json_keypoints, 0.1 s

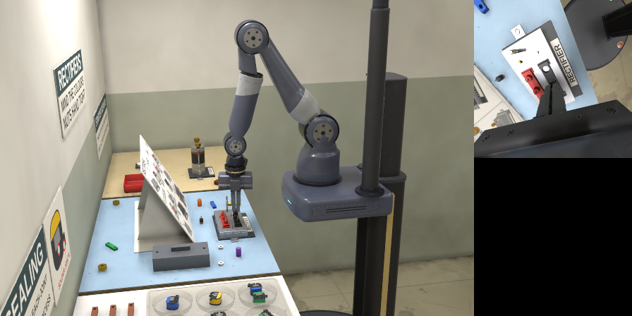R 334 -15 76, 1 0 -100, -98 18 -1, 2. Base. Camera 562 1568 771, -14 -94 -31, -99 15 -2
{"arm": {"points": [333.5, -15.3, 196.0, 345.3, -17.3, 76.0, 323.3, -13.4, 75.9]}, "base": [0.0, 0.0, 0.000]}

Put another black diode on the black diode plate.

{"arm": {"points": [333.9, -15.0, 192.6, 344.5, -16.8, 72.7, 324.9, -13.2, 72.6]}, "base": [-0.1, 0.1, 0.000]}
